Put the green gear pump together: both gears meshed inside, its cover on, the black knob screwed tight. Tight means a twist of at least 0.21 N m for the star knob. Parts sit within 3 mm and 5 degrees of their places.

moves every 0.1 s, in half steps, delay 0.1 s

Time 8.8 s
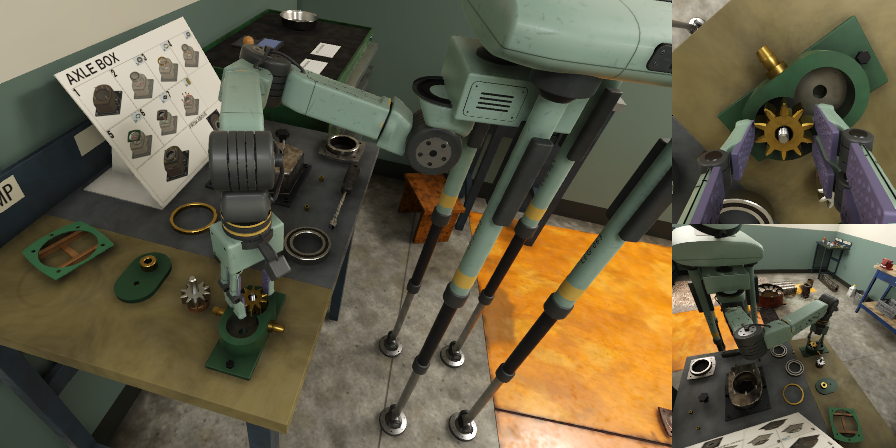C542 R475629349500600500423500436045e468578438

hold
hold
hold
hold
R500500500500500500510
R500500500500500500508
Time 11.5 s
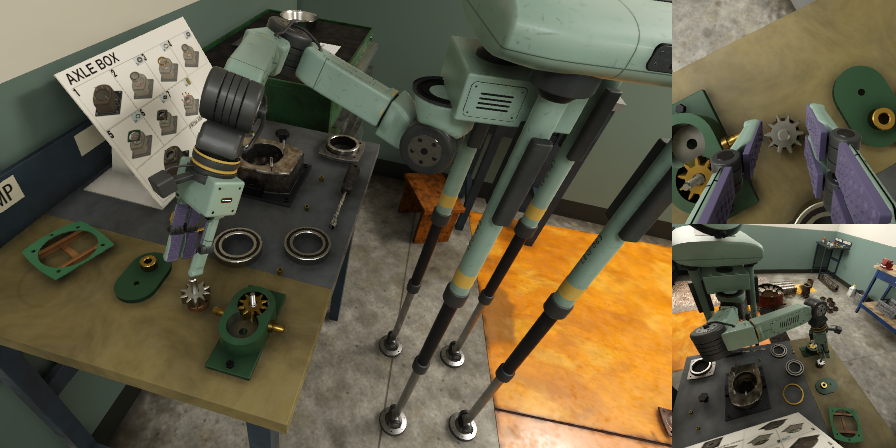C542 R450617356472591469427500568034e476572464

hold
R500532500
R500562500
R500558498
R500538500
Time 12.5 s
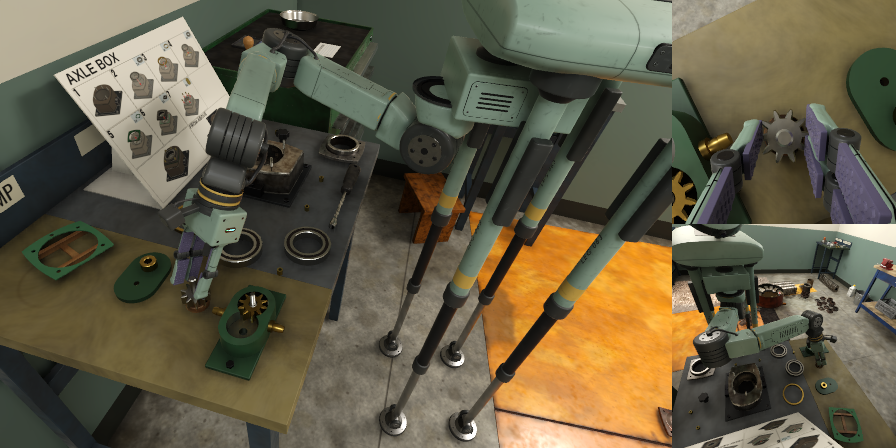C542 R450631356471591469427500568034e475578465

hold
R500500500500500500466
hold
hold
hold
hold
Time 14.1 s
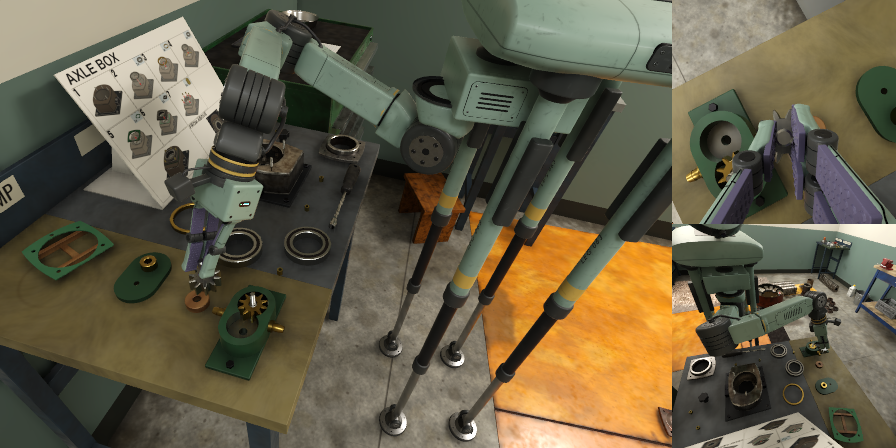C542 R462612347473591468425501566011e475567456

R572524447500484502500
R537538474500494500500
R513528493
R502510500
hold
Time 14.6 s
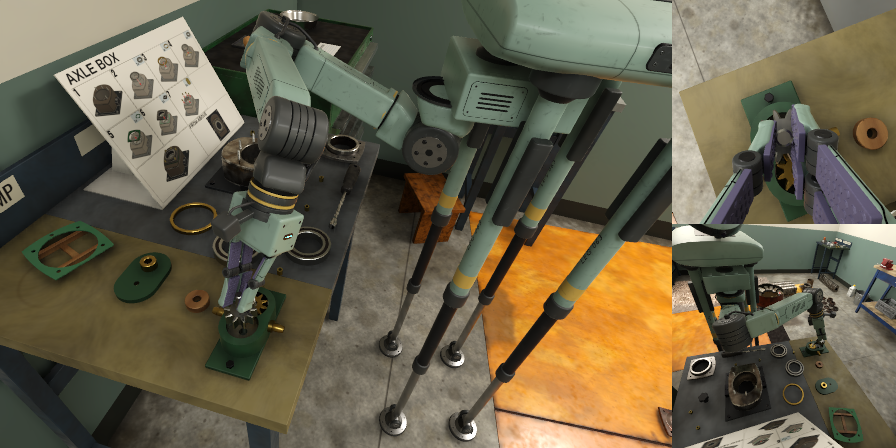C542 R472618339475591466420500560011e473567449

hold
R500508500
R500518500e494516499
R500522500e494518499
R500520500e496512499
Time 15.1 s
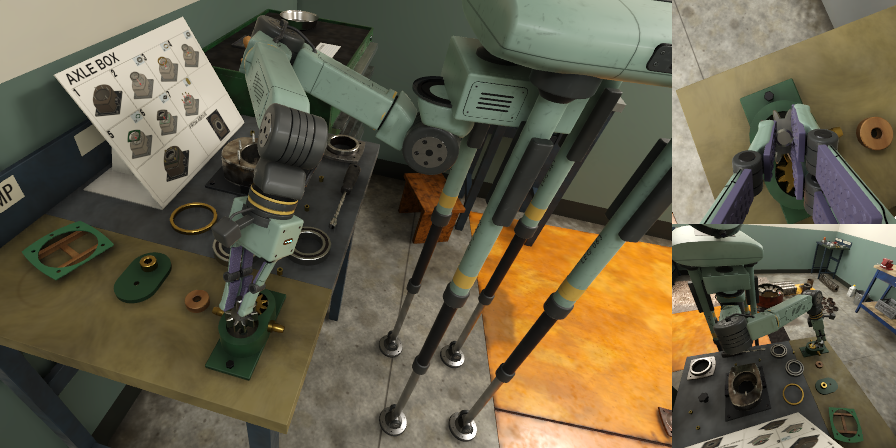C542 R472621339475591466420500560011e472570449

R500520500e496508501
R500520500e498506499
R500520500500498500500
R500518500
R500514500
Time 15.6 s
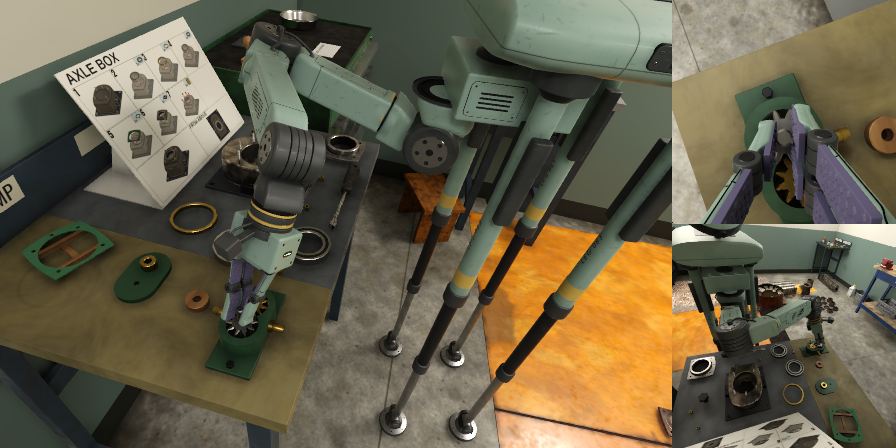C542 R472627339475591466419500559011e472572449

R500508500
R500504500
hold
hold
R500502500500500500531
hold
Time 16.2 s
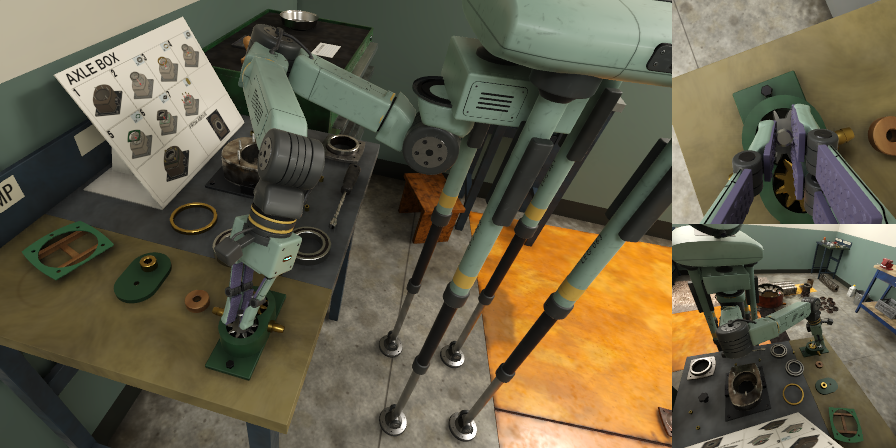C542 R472628339475591466419500559011e471573449

hold
hold
hold
hold
hold
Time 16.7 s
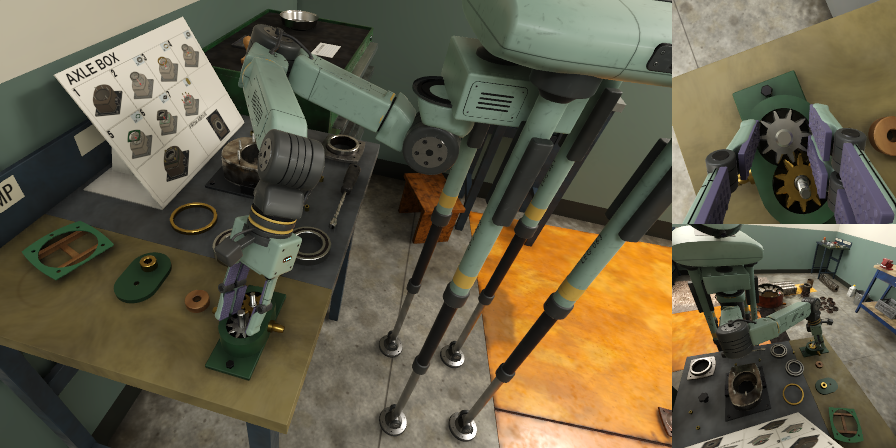C542 R472628339475591466419500559042e471573449

hold
R500480500
R499446502
R475436516499512496500
R438458540496534491500
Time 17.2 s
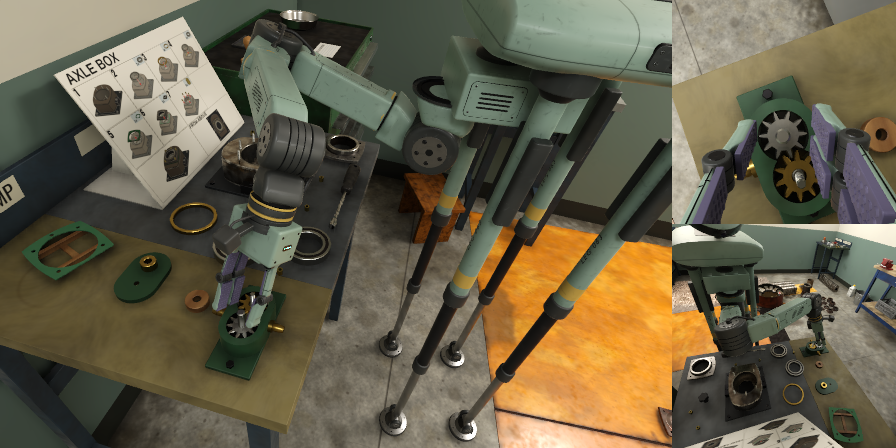C542 R471619341475591467421501562042e473569450

R410482559493552489500
R399492568496556493500
R397496568500558492500
R399502568499562488500
R408508562503562479500
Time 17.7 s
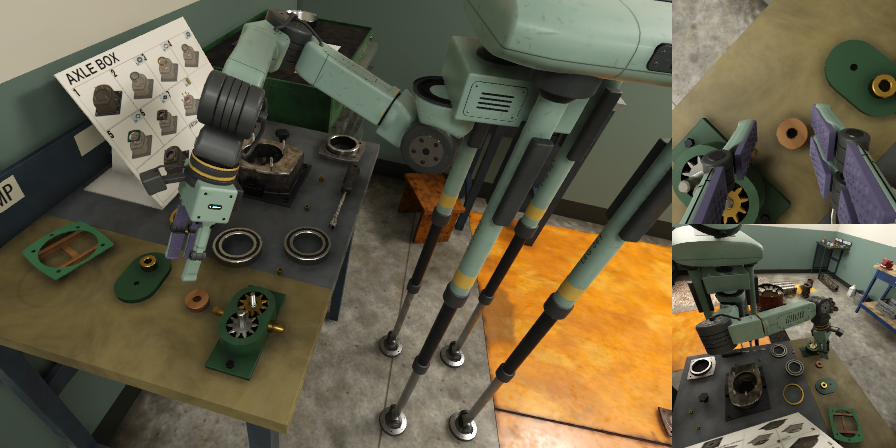C542 R447617356470592477458509590042e476568459

R417512557510562465500
R430522550512560458500
R437538546515560459500
R451550535513546470500
R474558519508524484500
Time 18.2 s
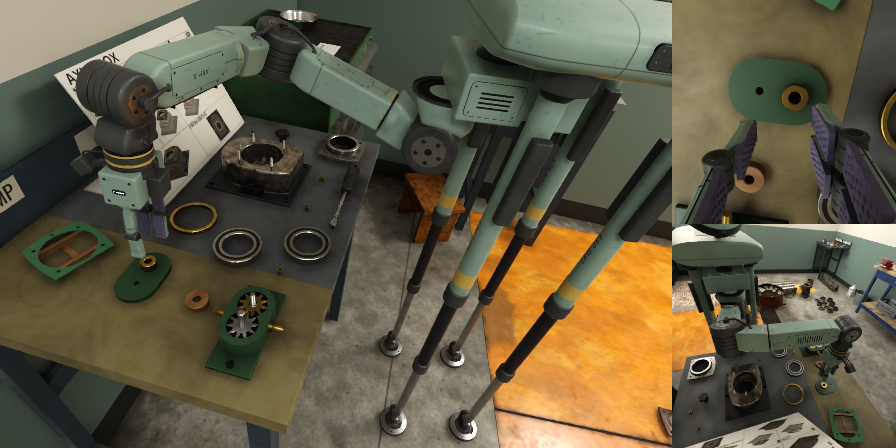C542 R426623371496600498517503599042e473570453

R491546506
R498520500
R500504500500500502500
hold
R500500500500500500500
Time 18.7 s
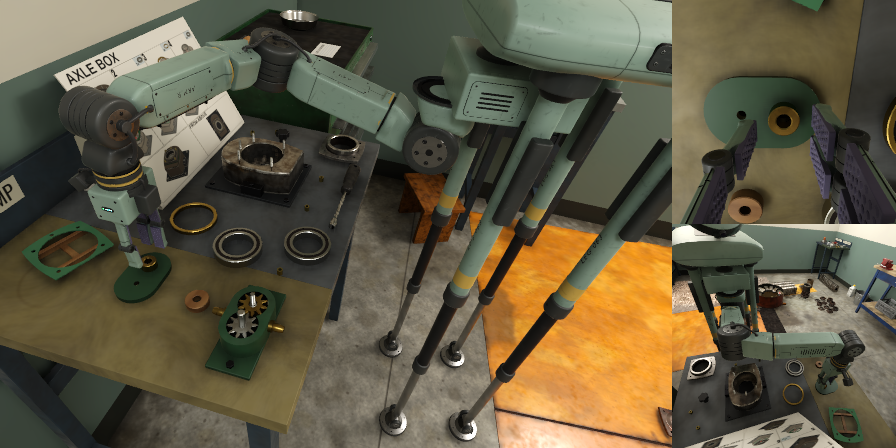C542 R424631372500600500523500597042e471574450

R500510500
R500526498
R500534498
R500532500
R500522500
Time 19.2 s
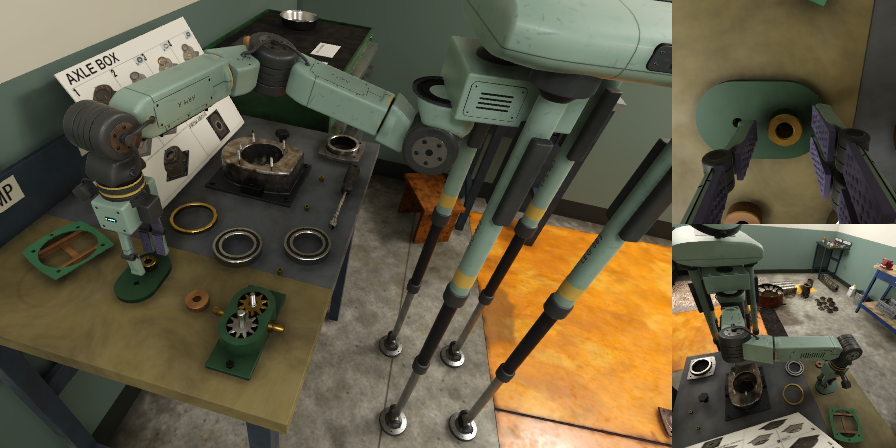C542 R424637372500600500523500597042e470577450

R500510500
R500502500
hold
hold
R500500500500500500473
hold
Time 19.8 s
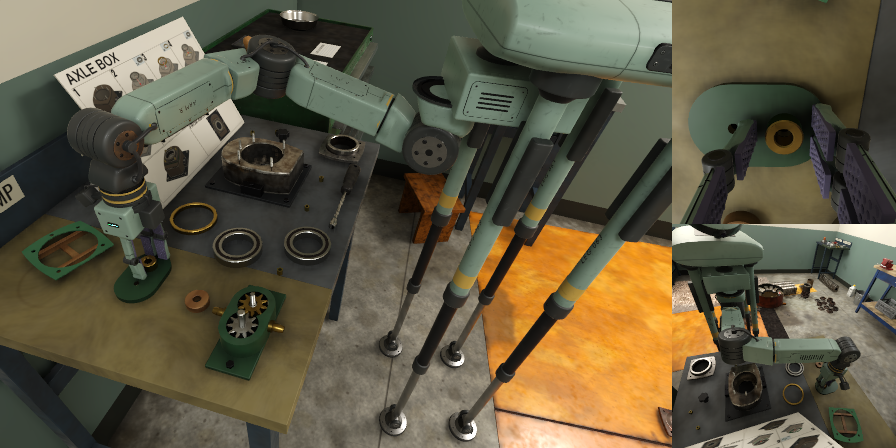C542 R424639372500600500523500597042e470578450

hold
hold
hold
hold
hold
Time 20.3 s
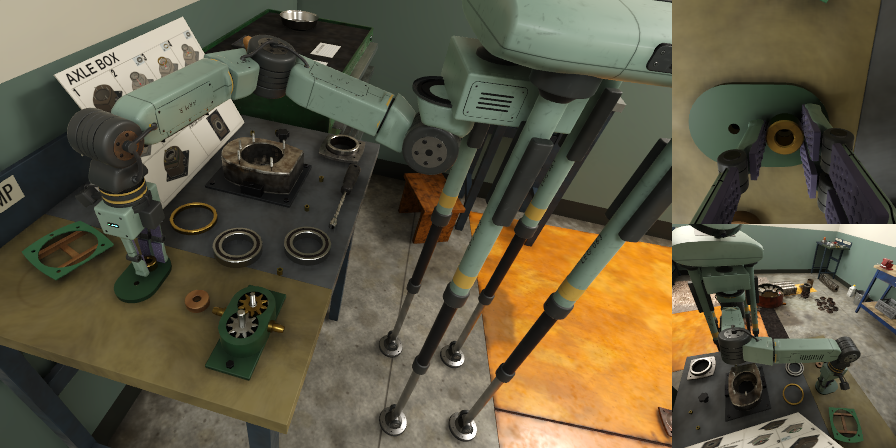C542 R424639372500600500523500597027e470578450

hold
R500480500500498500500
R500446500499496502500e504482501
R503422495497478511500
R508422492493450520500
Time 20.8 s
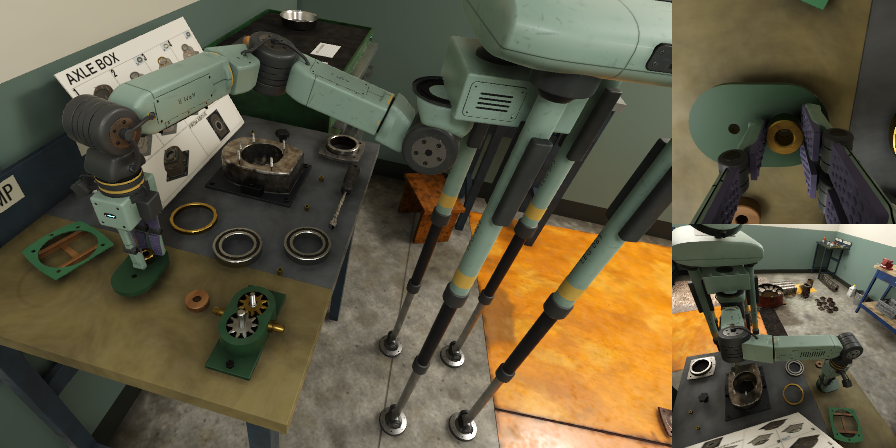C542 R424630372497600499515501599026e471574451

R514434488495428528500
R518450487497422530500
R522458482502422533500
R527464477504424534500
R533466473506424533500
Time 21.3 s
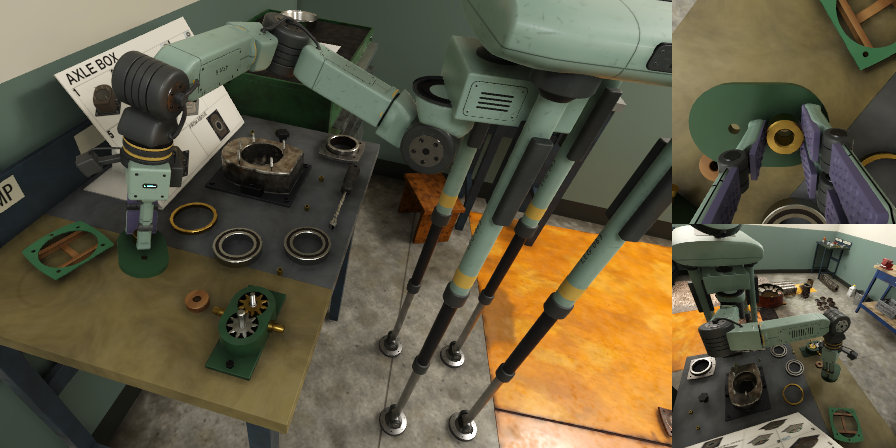C542 R430616367472595487446495584026e476569460

R538470472510424533500
R542476471517422527500
R544484471521422519500
R547488466525422517500
R547490466527422516500
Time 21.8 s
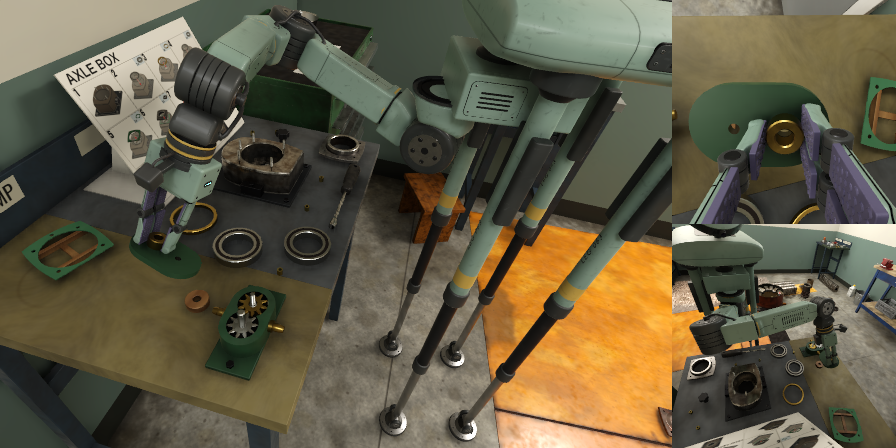C542 R441611359463590478408469524026e477567462

R549492465526422514500
R553496464528420512500e488504470
R555498466530422503500
R555500464533424494500
R555500464536424487500
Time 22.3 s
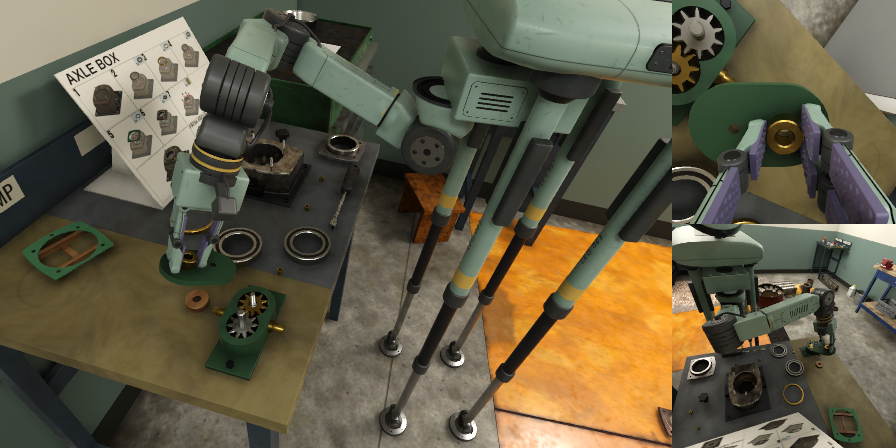C542 R455611350475595480421468447026e474567451

R552500467535426483500
R552500469531424482500
R555504466526424481500
R548514470519442485500
R536530477512470491500
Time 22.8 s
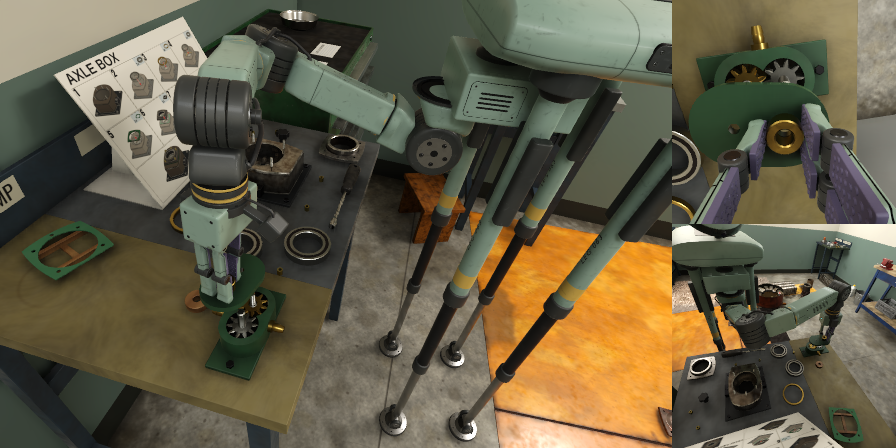C542 R469613340499600498471497404026e470569431

R519530487505490497500
R507514496
hold
hold
R500496500
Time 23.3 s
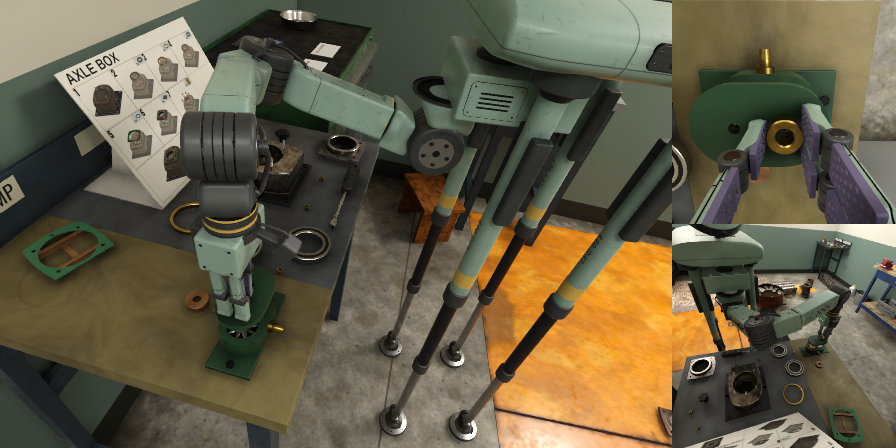C542 R472618339500600500475500403026e470571428

R500498500
R500504500
R500510500
R500512502
R500514502
R500514502
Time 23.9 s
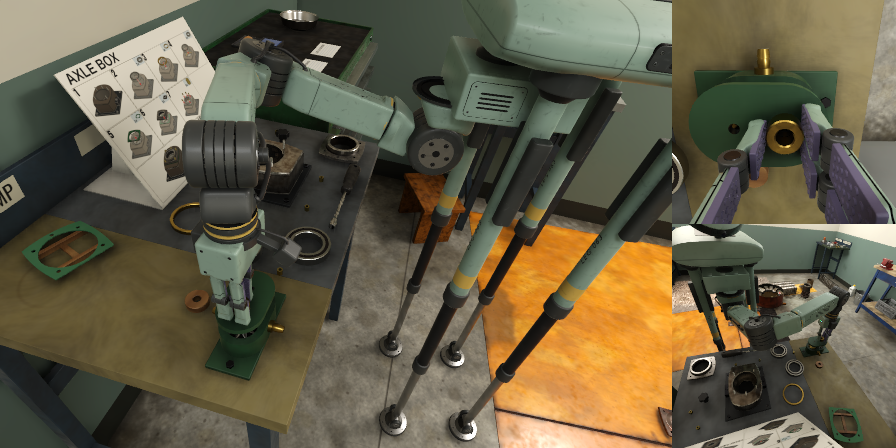C542 R472621339500600500475500403026e469573429

R500516500
R500516500
R502518500
R500520500
R500516500
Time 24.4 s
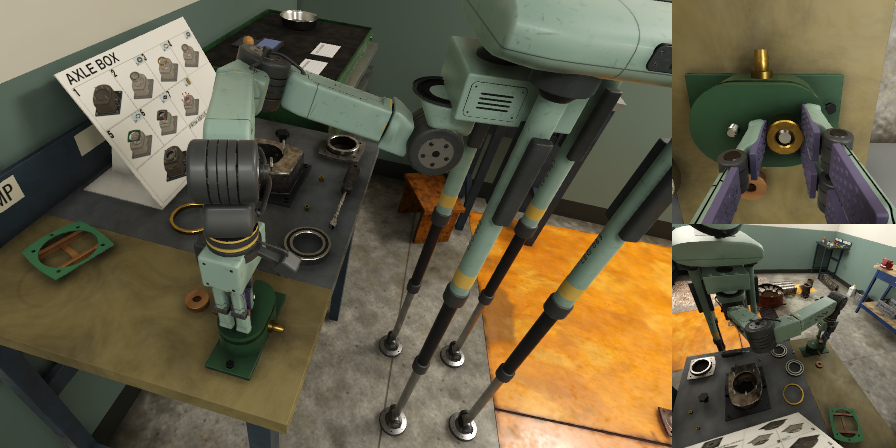C542 R472627339500600500475500403026e468576429

hold
hold
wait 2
R500500500500500500514
hold
hold
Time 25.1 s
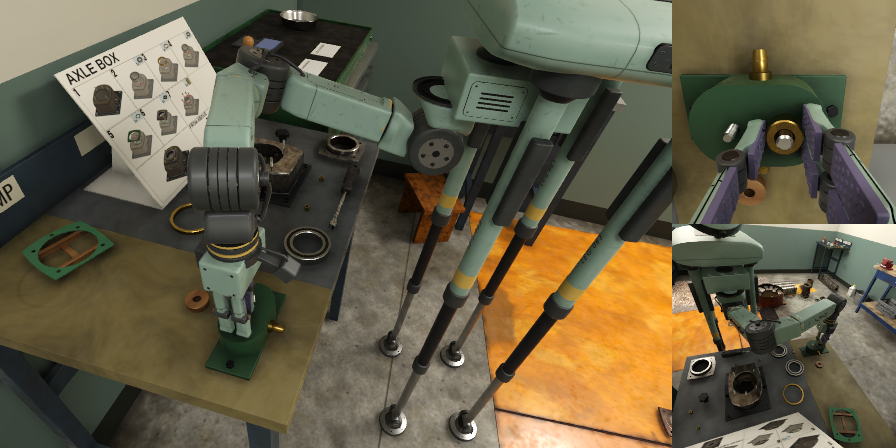C542 R472628339500600500475500403035e468576429

hold
hold
hold
R500482500
R500446502
R496418517492498510500
